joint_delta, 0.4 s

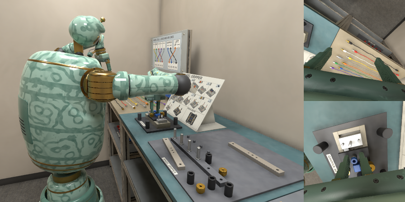R joints 99 23 -88 99 -128 112 -31, 491 -68 64, 0 0 -100, 94 -35 0, 25. L joints 156 69 -107 127 158 -123 101, 378 299 273, 21 0 -98, -1 100 0, 110. Torso joints 250. Base. Camera -214 -864 388, 63 74 -24, 76 -65 0

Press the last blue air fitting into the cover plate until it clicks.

R509501503503506507498500 B500500500
